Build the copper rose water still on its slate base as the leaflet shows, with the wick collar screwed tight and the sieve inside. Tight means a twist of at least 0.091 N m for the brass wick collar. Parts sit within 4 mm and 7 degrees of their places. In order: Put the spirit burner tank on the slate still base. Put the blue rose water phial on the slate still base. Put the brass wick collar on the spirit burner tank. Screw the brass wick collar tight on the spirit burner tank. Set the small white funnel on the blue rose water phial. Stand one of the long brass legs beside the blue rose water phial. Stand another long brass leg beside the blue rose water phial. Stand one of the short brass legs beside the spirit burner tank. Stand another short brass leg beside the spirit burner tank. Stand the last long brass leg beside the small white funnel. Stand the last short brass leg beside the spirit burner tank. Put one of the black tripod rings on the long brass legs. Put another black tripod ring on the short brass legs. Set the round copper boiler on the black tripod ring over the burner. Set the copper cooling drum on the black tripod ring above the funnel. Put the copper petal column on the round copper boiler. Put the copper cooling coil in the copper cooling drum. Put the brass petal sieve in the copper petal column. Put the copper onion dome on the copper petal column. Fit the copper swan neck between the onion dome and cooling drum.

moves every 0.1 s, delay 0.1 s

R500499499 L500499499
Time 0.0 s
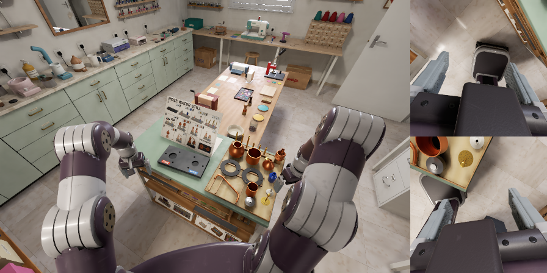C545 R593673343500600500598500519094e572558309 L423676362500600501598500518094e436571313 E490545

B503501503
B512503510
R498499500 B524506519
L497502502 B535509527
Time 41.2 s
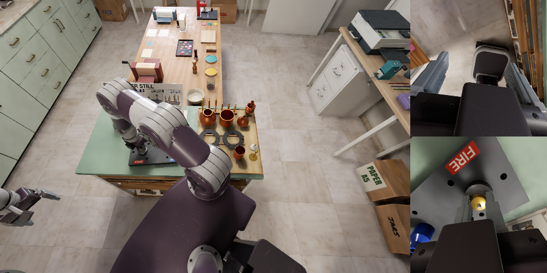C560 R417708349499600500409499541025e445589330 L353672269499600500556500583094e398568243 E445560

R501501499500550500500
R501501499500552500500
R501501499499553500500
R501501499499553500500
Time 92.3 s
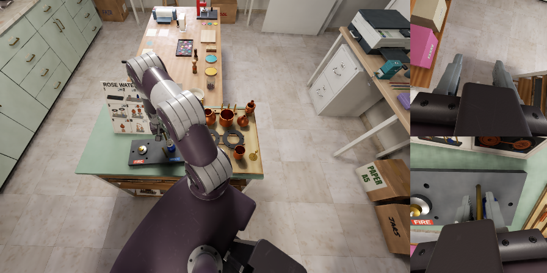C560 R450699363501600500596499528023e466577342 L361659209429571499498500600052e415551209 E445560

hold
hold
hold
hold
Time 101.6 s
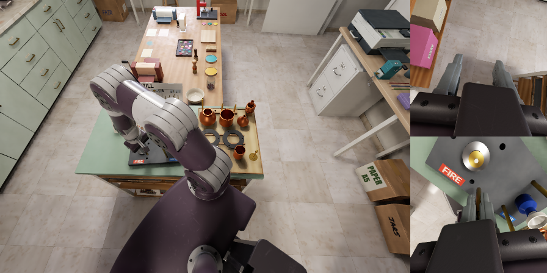C560 R426697339501600501554499584009e450577323 L361659209429571499498500600052e415551209 E445560

R499504498
hold
hold
hold
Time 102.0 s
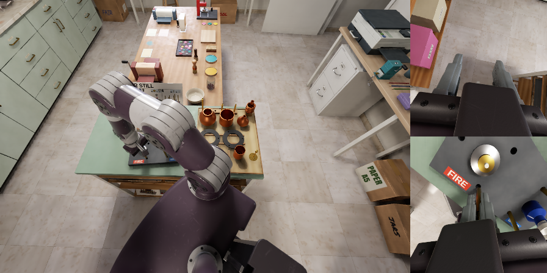C560 R424699338500600501553499585009e449578323 L361659209429571499498500600052e415551209 E445560

hold
R501500500
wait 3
R501502500
R500506501
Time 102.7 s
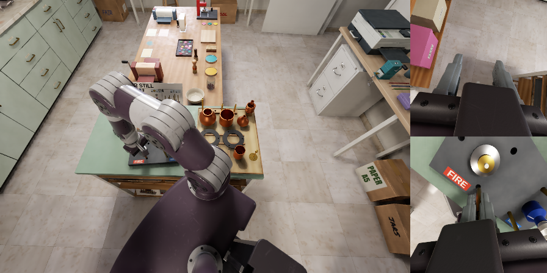C560 R424700338500600501553499585009e449578323 L361659209429571499498500600052e415551209 E445560

R500509501
R501510500500500501500
R501510499
R501509500
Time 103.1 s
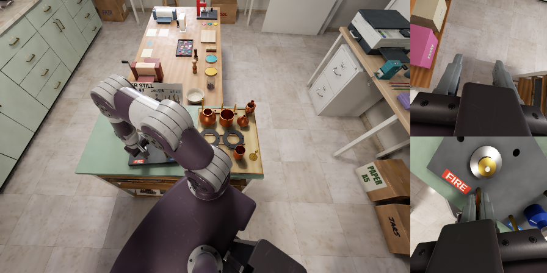C560 R424703339500600500553500585009e448582324 L361659209429571499498500600052e415551210 E445560

R501505500
hold
hold
R501501500500500500514
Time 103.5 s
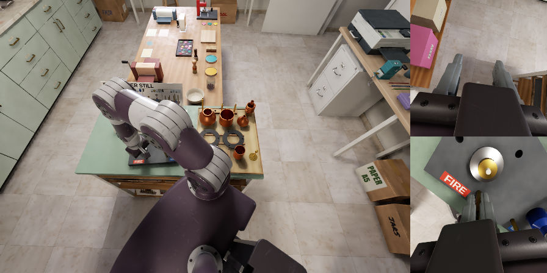C560 R424706339500600501553500585009e447584325 L361659209429571499498500600052e415551210 E445560

hold
hold
hold
hold
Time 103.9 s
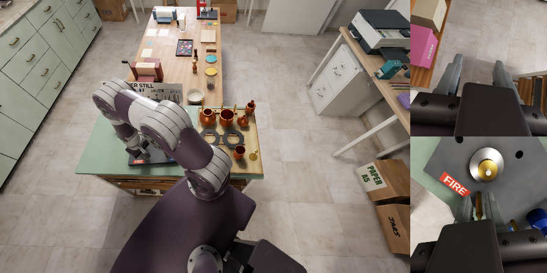C560 R424706338500600500553500585023e447584324 L361659209429571499498500600052e415551209 E445560

hold
R501486500
R502472501
R506461504500502500500
R513457509500504500500
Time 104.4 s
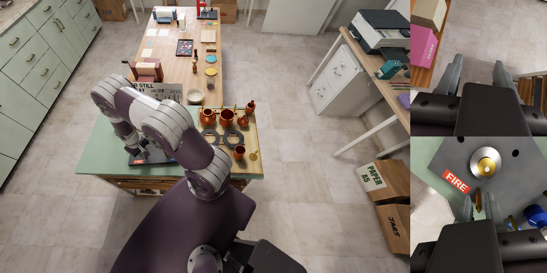C560 R425700339500600501553500585023e449579323 L361659209429571499498500600052e415551209 E445560

R525463517499508500500
R535473525499512499500
R540480530500515499500
R541483531500516499503
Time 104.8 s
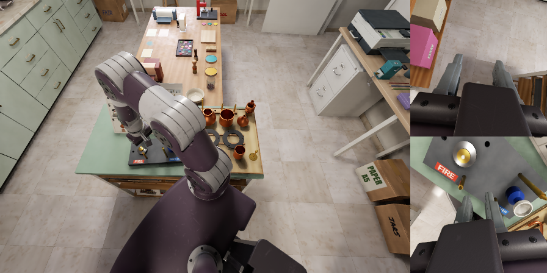C560 R434685346499600500562500578023e460566326 L361659209429571499498500600052e415551210 E445560

R543487531500517499500
R543492532500517499500
R543496532500517499500
R544500532500517499500
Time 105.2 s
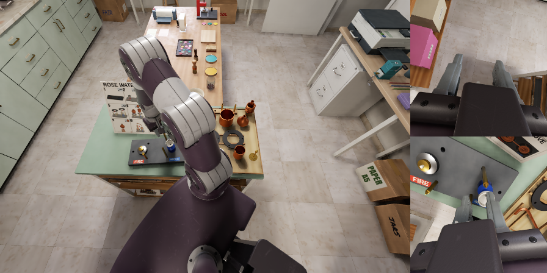C560 R451679360499600500579501561026e472561333 L361659209429571499498500600052e415551209 E445560

R544502532501517499500
R543502532501516499500
R543502532501516499500
R544503533501515499500
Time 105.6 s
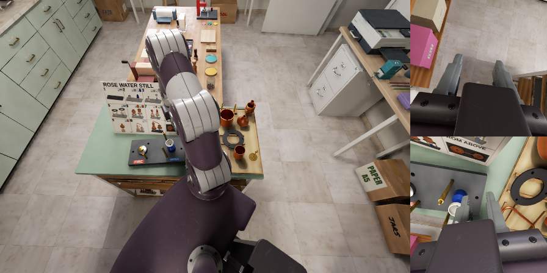C560 R469680374499600500592501539026e484562341 L361659209429571499498500600052e415551209 E445560

R544504532500514499500
R543505532500514499500
R543505532501514499500
R544504532501513499500
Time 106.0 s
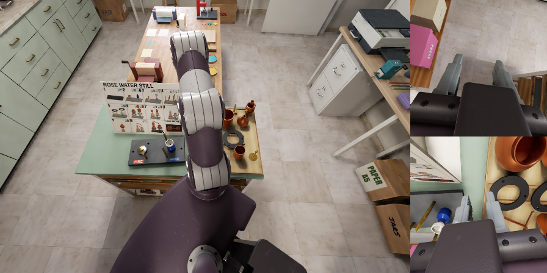C560 R487682388500600499598501519026e495567349 L361659209429571499498500600052e414551209 E445560

R543504532501512500500
R543505533501511500500
R544505532501510499500
R544505532501510499500
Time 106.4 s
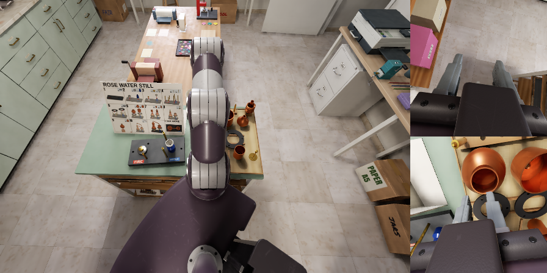C560 R505684402499600500600501501026e506575356 L361659209429571499498500600052e414551209 E445560

R542504531501509499500
R539504530501508499500
R530503523501506499500
R521502515501505500500
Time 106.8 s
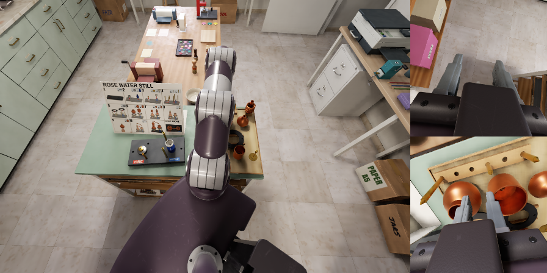C560 R523686416500600500599500487026e516586361 L361659209429571499498500600052e414551209 E445560

R511500506
hold
hold
R500499499
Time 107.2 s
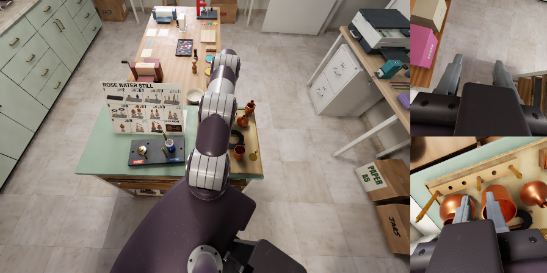C560 R528687420500600500599500483026e519591363 L361659208429571499498500600052e414551209 E445560

hold
hold
hold
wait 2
R499512498
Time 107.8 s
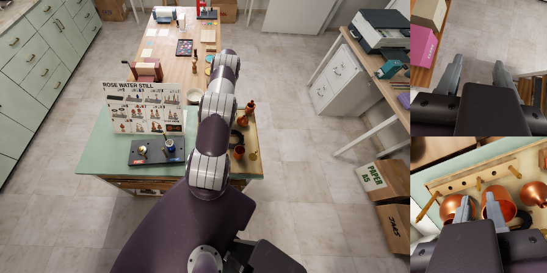C560 R528687420500600500599500483026e519591363 L361659209429571499498500600052e414551209 E445560

R499525498500500499500
R500533499
R500534499
R500528498
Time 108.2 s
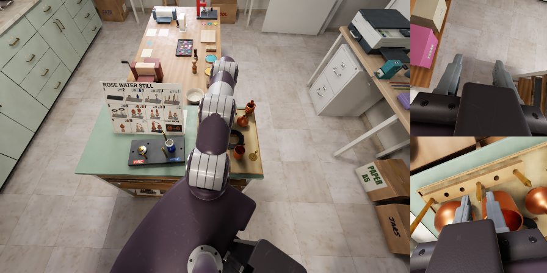C560 R528700420501600500599499483026e519602365 L361659209429571499498500600052e414551209 E445560

R500519499
R500509499
hold
hold
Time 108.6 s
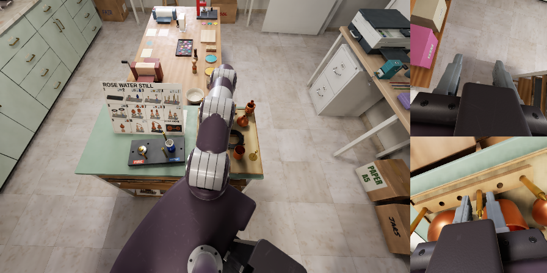C560 R528706420501600500599499483026e519606365 L361659208429571499498500600052e414551209 E445560

hold
R500499499500500500474
hold
hold
hold
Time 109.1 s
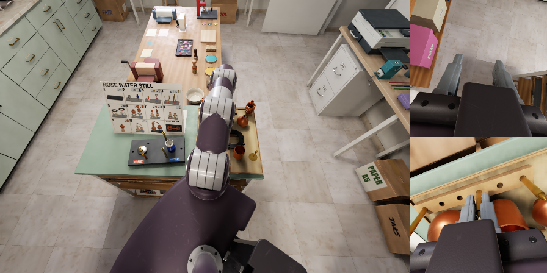C560 R528706420501600500599499483009e519606365 L361659209429571499498500600052e414551209 E445560

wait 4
R500498498
hold
hold
hold
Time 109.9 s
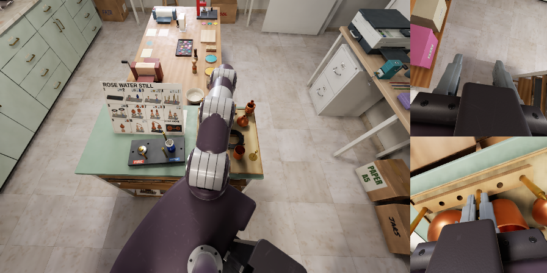C560 R528706420501600500599499483009e519606365 L361659209429571499498500600052e414551209 E445560

R500484499
R499470498
R490460493500498500500
R480456487500496500500
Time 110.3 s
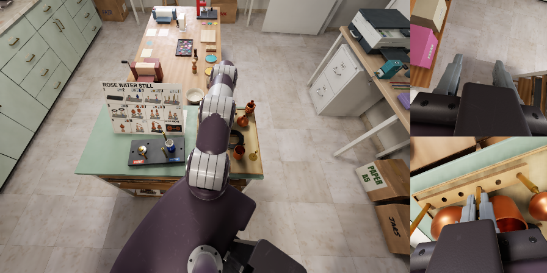C560 R528700420501600501599499483009e519600364 L361659208429571499498500600052e414551209 E445560

R470457481500494500500
R463464477499492500500
R458470476499491500500
R457474474499490501500
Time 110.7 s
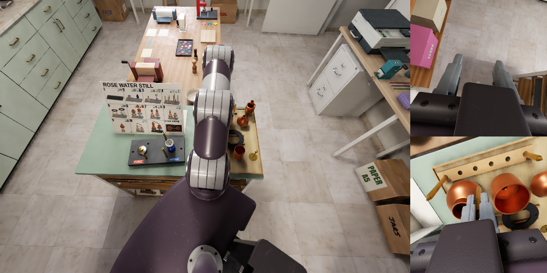C560 R516683413501600502600499492009e511580359 L361659209429571499498500600052e414551209 E445560

R455478473499489501500
R454481473499489500500
R452484472499488500500
R452487471499487501500
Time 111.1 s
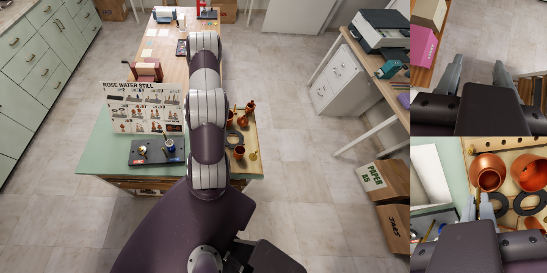C560 R497674402501600502600499507009e501568351 L361659209429571499498500600052e414551209 E445560

R452493471499486501500
R452498472499486501500
R452506472499485501500
R454512473499485500500
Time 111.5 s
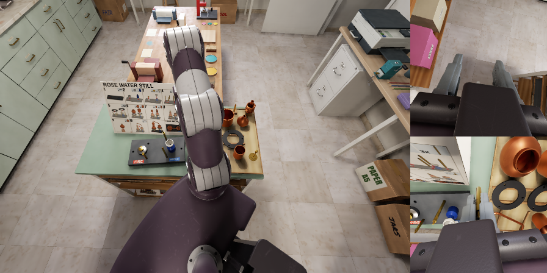C560 R476671391501600501596499527009e489562344 L361659209429571499498500600052e415551209 E445560

R455517473499486500500
R456521474500486501500
R456523475500486501500
R456523474500486501500
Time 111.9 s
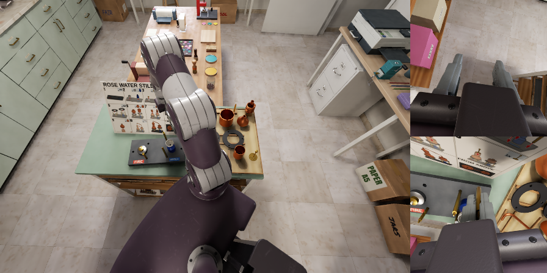C560 R457678379501600501588498547009e477566341 L361659209429571499498500600052e415551209 E445560

R456523474500486501500
R456523474500486501500
R457523475499487501500
R459523476499488501500
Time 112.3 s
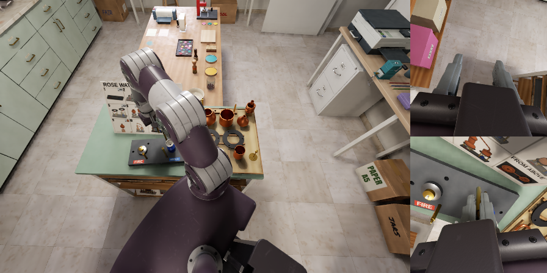C560 R437688369501600501577498564009e463574338 L361659209429571499498500600052e415551209 E445560

R467522480500490501500
R478518487500493502500
R490510493
R498503497500499501500
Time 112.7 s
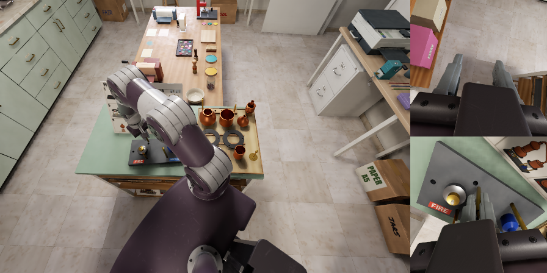C560 R424698360501600500566499575009e454583334 L361659209429571499498500600052e415551209 E445560

hold
hold
hold
hold
R501500501
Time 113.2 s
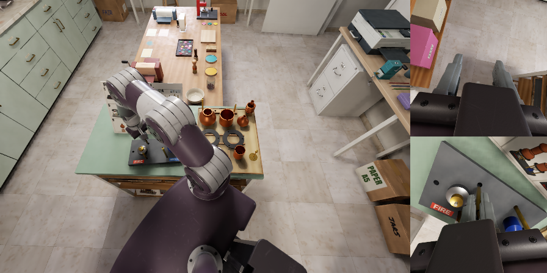C560 R423699360500600500566500575009e453584334 L361659209429571499498500600052e415551209 E445560

R501500501
hold
hold
R501503500
R502507501
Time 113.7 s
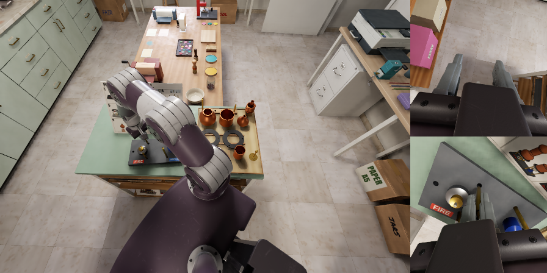C560 R423699360500600500566500575009e453584334 L361659209429571499498500600052e415551209 E445560

R502509501
R501509500
R501510500
R501509500
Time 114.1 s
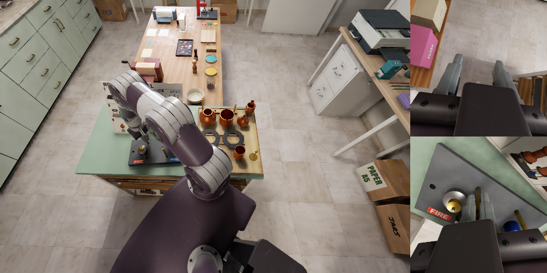C560 R423703361500600500566500575009e452587335 L361659209429571499498500600052e415551209 E445560

R501505500
hold
hold
hold
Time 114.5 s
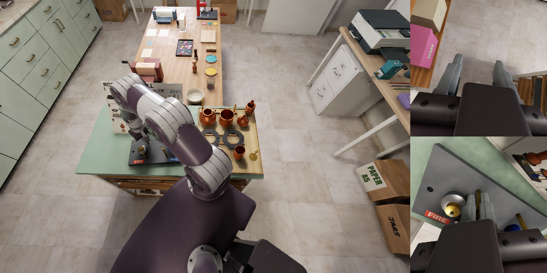C560 R423705361500600500566500575009e452589336 L361659209429571499498500600052e415551210 E445560

R501501499500500500514
hold
hold
R500499500
hold
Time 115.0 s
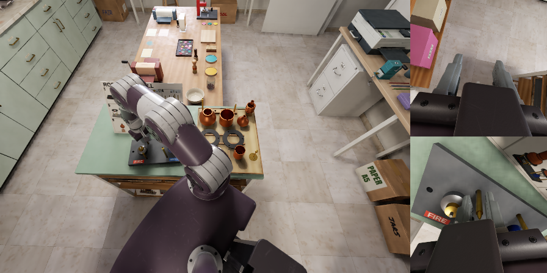C560 R423706360500600500566500575023e452590336 L361659209429571499498500600052e415551209 E445560

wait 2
R501485500
R502470500
R509459502500502500500
R517454505501504500500
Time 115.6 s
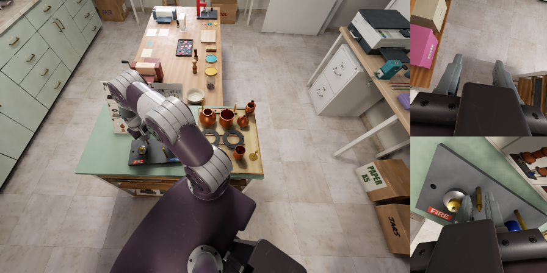C560 R423700361500600501566500575023e453585335 L361659208429571499498500600052e415551209 E445560

R530460510501508500500
R543471515500511500500
R548477519500513500500
R549479522501514501503
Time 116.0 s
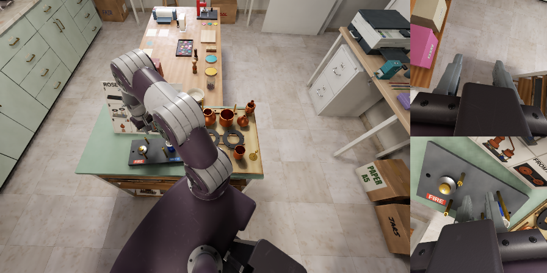C560 R435684365499600502574500568023e463570335 L361659209429571499498500600052e415551210 E445560

R548479523501515500500
R548479524501515500500
R545479526501515500500
R544478530502515500500
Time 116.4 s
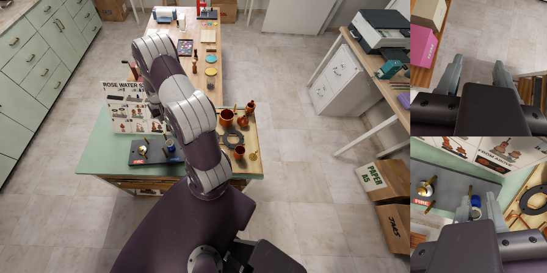C560 R454675375498600504586500551026e477561337 L361659209429571499498500600052e415551209 E445560

R543479532502514500500
R542480533502514500500
R541483536502513499500
R540489538501513499500
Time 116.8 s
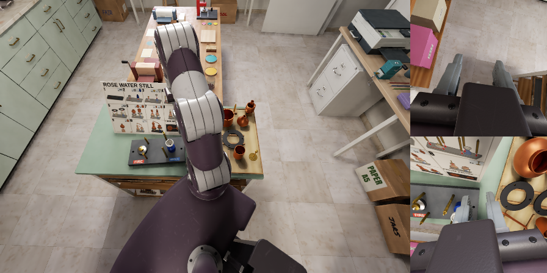C560 R472666389497600507595501531026e489558340 L361659209429571499498500600052e415551209 E445560

R537501541502512500500
R535512542502510500500
R533521541502509499500
R529524538502508499500
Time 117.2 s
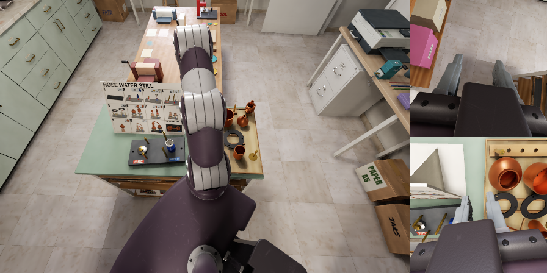C560 R488666407498600508599501515026e497564349 L361659209429571499498500600052e414551209 E445560

R523522530502506500500
R516515520502504500500
R509507510
hold
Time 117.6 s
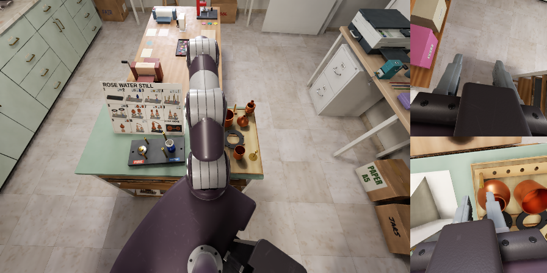C560 R497675420499600510600500506026e502577357 L361659208429571499498500600052e414551209 E445560

hold
hold
hold
hold
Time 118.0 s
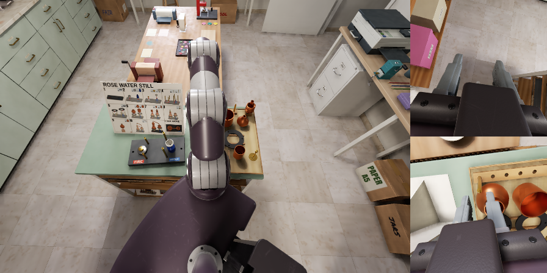C560 R498675421499599511600500505026e502578358 L361659209429571499498500600052e414551209 E445560

hold
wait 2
R500510499
R500521499501500500500
R500529499
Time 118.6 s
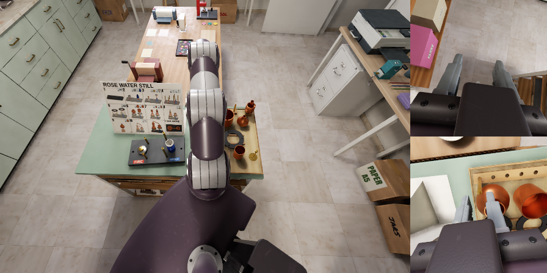C560 R498679421499599511600500505026e502579359 L361659209429571499498500600052e414551209 E445560

R501532500
R501532499
R501530499
R500523499
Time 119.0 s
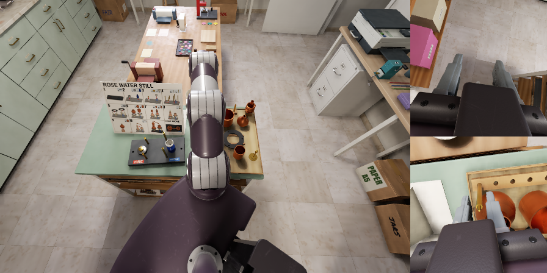C560 R498693421500599511600500505026e502589362 L361659209429571499498500600052e414551209 E445560

R500516499
R500507499
hold
hold
